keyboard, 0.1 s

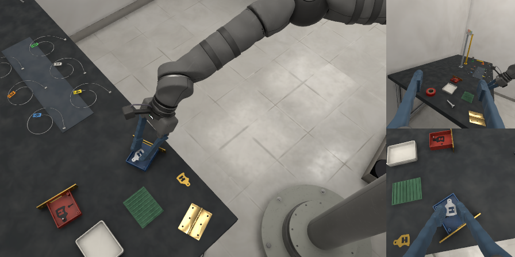R -143 763 353, -42 84 -33, -62 0 78, 25. L 70 525 -46, -93 7 36, 36 1 93, 124. Camera 799, 0 87 49, 100 0 0

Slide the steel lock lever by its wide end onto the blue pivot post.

R> f1 s1 k1 j1 x5
